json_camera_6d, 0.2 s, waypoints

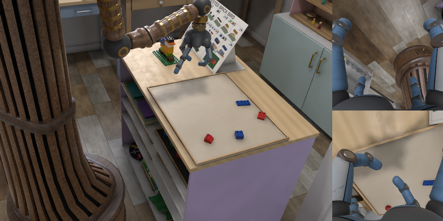R 136 -228 1696, -6 78 62, 78 43 -46, 42, tips 0 -30 162, 146 0 157, 0 31 163, -146 0 158. L -734 -250 2089, -5 78 62, 86 -28 43, 195, tips 0 110 179, 110 0 179, 0 -110 179, -110 0 179. Base. Camera 1787, 5 -78 -62
{"right": {"position": [0.136, -0.228, 1.696], "rotation": [0.629, -0.456, 0.630, 0.775, 0.429, -0.463], "gripper": 0.042, "thumb": [0.000, -0.030, 0.162], "index": [0.146, 0.000, 0.157], "middle": [0.000, 0.031, 0.163], "ring": [-0.146, 0.000, 0.158]}, "left": {"position": [-0.734, -0.250, 2.089], "rotation": [-0.508, -0.558, 0.656, 0.860, -0.282, 0.425], "gripper": 0.195, "thumb": [0.000, 0.110, 0.179], "index": [0.110, 0.000, 0.179], "middle": [0.000, -0.110, 0.179], "ring": [-0.110, 0.000, 0.179]}, "base": [0.000, 0.000, 0.000]}

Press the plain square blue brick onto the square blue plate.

{"right": {"position": [0.161, -0.186, 1.660], "rotation": [0.529, -0.505, 0.682, 0.847, 0.370, -0.383], "gripper": 0.042, "thumb": [0.000, -0.030, 0.162], "index": [0.145, 0.000, 0.158], "middle": [0.000, 0.031, 0.163], "ring": [-0.146, 0.000, 0.158]}, "left": {"position": [-0.735, -0.250, 2.089], "rotation": [-0.507, -0.559, 0.656, 0.860, -0.281, 0.426], "gripper": 0.195, "thumb": [0.000, 0.110, 0.179], "index": [0.110, 0.000, 0.179], "middle": [0.000, -0.110, 0.179], "ring": [-0.110, 0.000, 0.179]}, "base": [0.000, 0.000, 0.000]}
